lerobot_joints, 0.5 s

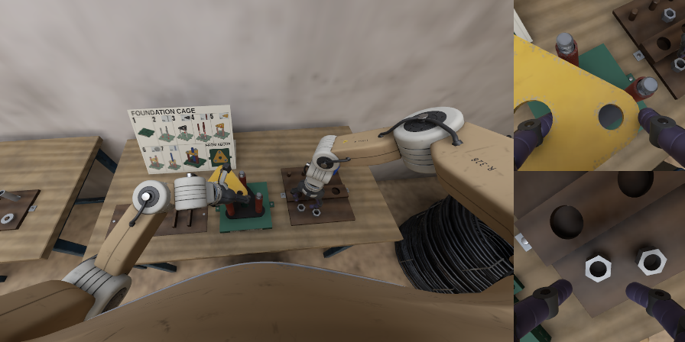R joints 70 15 -124 69 -47 -5 -89, 371 -220 71, 0 0 -100, -56 -83 1, 46, tips 0 -32 146, 0 31 147. L joints 13 6 -31 103 -57 -70 154, 371 36 198, 39 -36 -85, -50 -85 13, 65, tips 0 41 146, 0 -40 147. Torso joints 731. Base. Head -5 57. Camera 86 -7 774, 54 -5 -84, -9 -100 0
{"right_j1.pos": 69.6, "right_j2.pos": 15.4, "right_j3.pos": -124.2, "right_j4.pos": 68.6, "right_j5.pos": -46.8, "right_j6.pos": -5.5, "right_j7.pos": -88.7, "right_grip.pos": 37, "right_thumb_x.pos": 0.0, "right_thumb_y.pos": -31.8, "right_thumb_z.pos": 145.6, "right_index_x.pos": 0.0, "right_index_y.pos": 31.0, "right_index_z.pos": 146.6, "left_j1.pos": 13.1, "left_j2.pos": 5.9, "left_j3.pos": -31.2, "left_j4.pos": 102.7, "left_j5.pos": -56.5, "left_j6.pos": -69.9, "left_j7.pos": 154.1, "left_grip.pos": 51, "left_thumb_x.pos": 0.0, "left_thumb_y.pos": 41.3, "left_thumb_z.pos": 146.1, "left_index_x.pos": 0.0, "left_index_y.pos": -39.9, "left_index_z.pos": 146.9, "t1.pos": 730.5, "forward.pos": 0.0, "left.pos": 0.0, "turn_left.pos": 0.0, "pan.pos": -5.0, "tilt.pos": 57.1}

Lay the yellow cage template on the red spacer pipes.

{"right_j1.pos": 69.6, "right_j2.pos": 15.4, "right_j3.pos": -124.2, "right_j4.pos": 68.6, "right_j5.pos": -46.8, "right_j6.pos": -5.5, "right_j7.pos": -88.7, "right_grip.pos": 37, "right_thumb_x.pos": 0.0, "right_thumb_y.pos": -31.9, "right_thumb_z.pos": 145.6, "right_index_x.pos": 0.0, "right_index_y.pos": 31.4, "right_index_z.pos": 146.6, "left_j1.pos": 19.5, "left_j2.pos": 3.0, "left_j3.pos": -47.5, "left_j4.pos": 93.7, "left_j5.pos": -34.9, "left_j6.pos": -68.5, "left_j7.pos": 147.5, "left_grip.pos": 39, "left_thumb_x.pos": 0.0, "left_thumb_y.pos": 26.6, "left_thumb_z.pos": 144.2, "left_index_x.pos": 0.0, "left_index_y.pos": -18.9, "left_index_z.pos": 143.5, "t1.pos": 730.4, "forward.pos": 0.1, "left.pos": 0.0, "turn_left.pos": 0.0, "pan.pos": -5.1, "tilt.pos": 57.0}
